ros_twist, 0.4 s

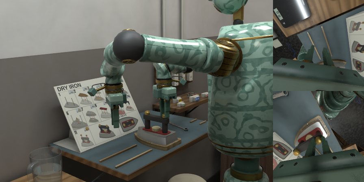R 333 59 137, -1 1 -100, -86 51 1, 21. L 428 295 151, -1 -1 -100, 70 -71 0, 29. Base. Camera -249 1285 525, 49 -84 -21, -87 -50 -3

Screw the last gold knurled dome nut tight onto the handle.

right_twist: {linear: {x: 0.000, y: 0.000, z: 0.000}, angular: {x: -0.02, y: 0.01, z: -1.90}}
right_gripper: {position: 0.015}
left_twist: {linear: {x: 0.000, y: 0.000, z: 0.000}, angular: {x: 0.00, y: 0.00, z: 0.00}}
left_gripper: {position: 0.029}
cmd_vel: {linear: {x: 0.000, y: 0.000}, angular: {z: 0.000}}
